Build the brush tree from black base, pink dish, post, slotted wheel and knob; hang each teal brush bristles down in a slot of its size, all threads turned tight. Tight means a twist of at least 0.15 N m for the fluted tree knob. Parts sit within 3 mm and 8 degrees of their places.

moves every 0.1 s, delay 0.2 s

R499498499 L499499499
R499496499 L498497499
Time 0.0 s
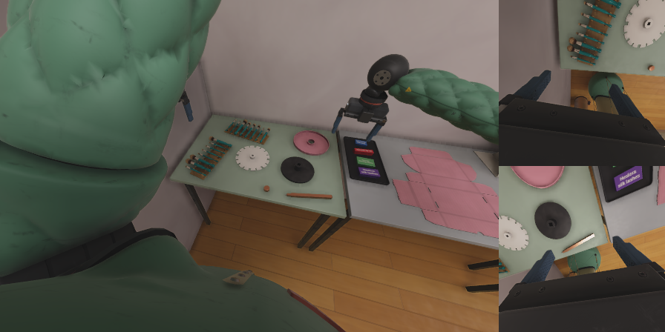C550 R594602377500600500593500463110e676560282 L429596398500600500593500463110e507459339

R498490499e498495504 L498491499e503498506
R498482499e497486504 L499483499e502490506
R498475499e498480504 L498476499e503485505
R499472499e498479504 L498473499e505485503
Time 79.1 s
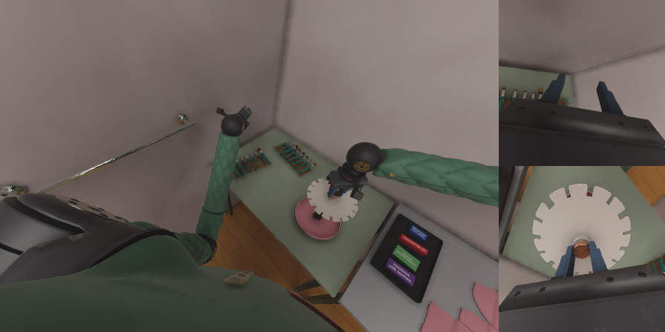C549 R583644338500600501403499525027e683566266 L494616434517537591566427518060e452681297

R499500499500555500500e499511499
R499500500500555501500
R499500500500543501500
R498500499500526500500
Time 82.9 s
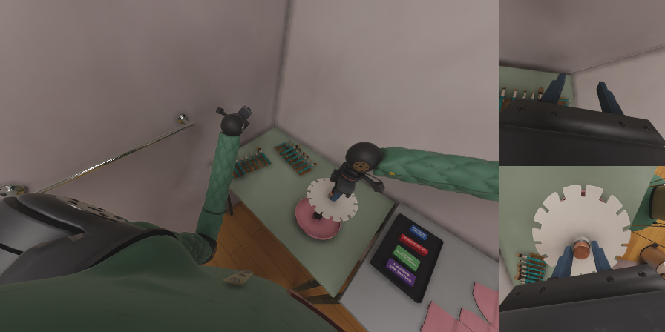C549 R583644338500600500475500403035e683558268 L494616434517537591566427518060e452681297

R499498500500444500500
R498498500500445500500e498490506
R498499499501445499500
R498499499501445499500
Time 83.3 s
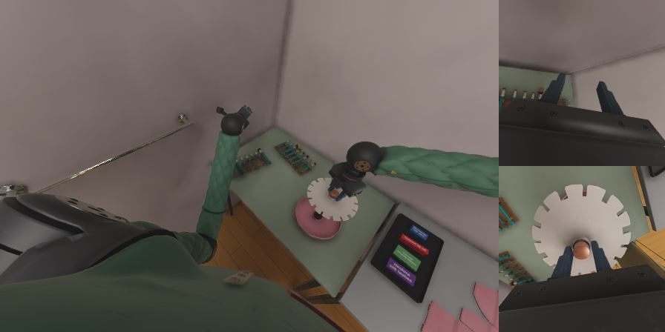C549 R583643338499600500562501421035e683553270 L494615434517537591566427518060e452681298

R499498499500445500500e497492504
R499498499500445500500
R499499499500447499500
R499500499500453499500e497494506
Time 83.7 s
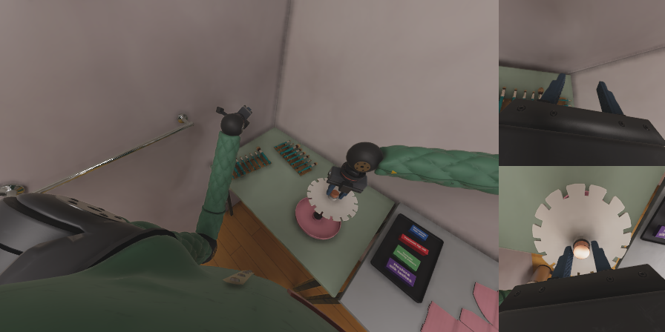C549 R583644338499600501600501491035e682550271 L494616434517537591566427518060e452681297

R499498500500465500490 Le502499504
R499498500500493500500
R498497500500522500500
R498499499500542500500
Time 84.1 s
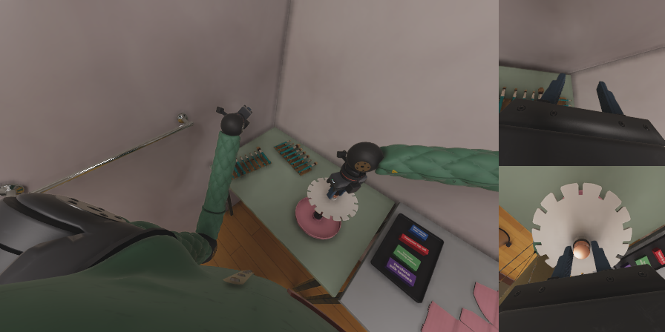C549 R583644338499600500596501526034e682547272 L494616434517537591566427518060e452681297

R499499499500551500500e500512500
R499499499500554500500
R499499499500555500500e500509500
R499499499500555500500
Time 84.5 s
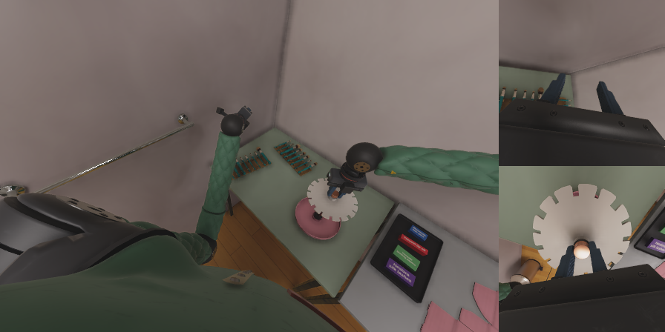C549 R583644338500600501591501459027e682551271 L494616434517537591566427518060e452681297

R498499499500555500500
R498499499500555501500e500509499
R499499499500555501500
R499499499500554500500
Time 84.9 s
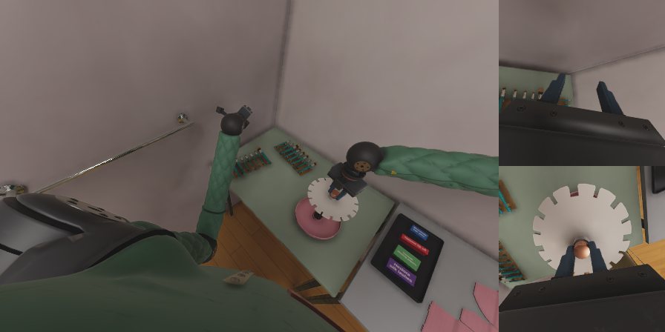C549 R583644338499600501523501403027e683555269 L494616434517537591566427518060e452681297

R498499499499556500500e499511501
R498499500500554500500
R499499500500554500500
R499499499500554501500e500512497
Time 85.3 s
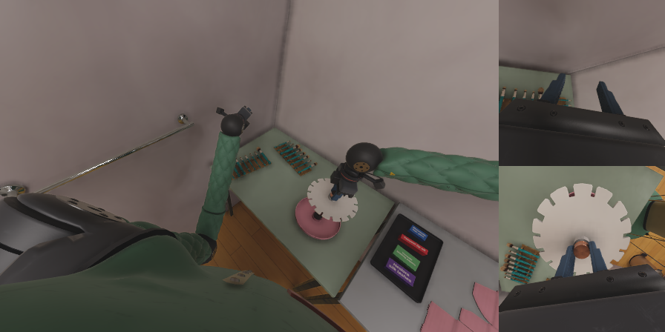C549 R583644338500600501446501416027e683559268 L494616434517537591566427518060e452681297

R499499499500555501500
R498499499500555500500e499511500
R499498499500491500500
hold
